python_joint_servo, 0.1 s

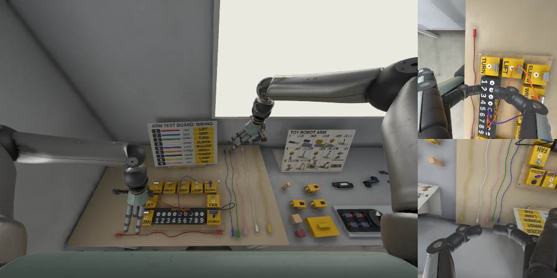R joints 107 28 -126 86 -63 16 43, 596 -213 287, 0 0 -100, -25 97 0, 16, tips 0 -18 129, 23 103 129, 0 16 130, -23 103 129. L joints 87 49 -122 124 -76 -14 -17, 317 302 171, -18 20 -96, 98 0 -18, 17, tips 0 18 129, 23 -98 133, 0 -16 131, -23 -103 129. Torso joints 879. Base. Head 0 49. Camera 134 1 843, 66 0 -75, 0 -100 0
right.servo_j([1.862, 0.490, -2.191, 1.497, -1.106, 0.286, 0.742])
right.gripper.move(0.016)
right.move_thumb(0.000, -0.018, 0.129)
right.move_index(0.023, 0.103, 0.129)
right.move_middle(0.000, 0.016, 0.130)
right.move_ring(-0.023, 0.103, 0.129)
left.servo_j([1.520, 0.856, -2.132, 2.157, -1.332, -0.241, -0.294])
left.gripper.move(0.017)
left.move_thumb(0.000, 0.018, 0.129)
left.move_index(0.023, -0.098, 0.133)
left.move_middle(0.000, -0.016, 0.131)
left.move_ring(-0.023, -0.103, 0.129)
torso.move(0.879)
base.move(0.000, 0.000, 0.000)
head.move(0.001, 0.851)

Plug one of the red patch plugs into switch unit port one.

left.servo_j([1.530, 0.957, -2.217, 2.215, -1.356, -0.322, -0.252])
left.move_thumb(0.000, 0.019, 0.129)
left.move_index(0.023, -0.102, 0.129)
left.move_middle(0.000, -0.017, 0.131)
head.move(0.004, 0.851)
